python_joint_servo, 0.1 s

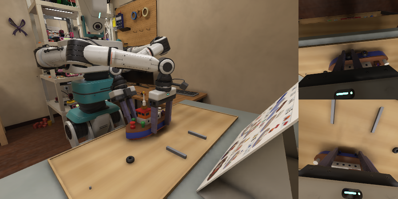R joints 93 -1 -106 54 -74 82 52, 528 11 864, -8 0 -100, 2 -100 0, 84. L joints 100 3 -111 115 -111 78 -62, 385 -25 857, 40 2 -92, -3 100 1, 25. Torso joints 337. Base. Camera 890 -449 1161, -65 70 -29, 74 67 -3
right.servo_j([1.630, -0.022, -1.851, 0.947, -1.290, 1.429, 0.904])
right.gripper.move(0.084)
left.servo_j([1.747, 0.053, -1.936, 2.004, -1.944, 1.355, -1.080])
left.gripper.move(0.025)
torso.move(0.337)
base.move(0.000, 0.000, 0.000)

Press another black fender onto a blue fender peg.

right.servo_j([1.617, -0.038, -1.847, 0.903, -1.281, 1.441, 0.869])
left.servo_j([1.742, 0.055, -1.939, 2.006, -1.952, 1.353, -1.083])
left.gripper.move(0.000)
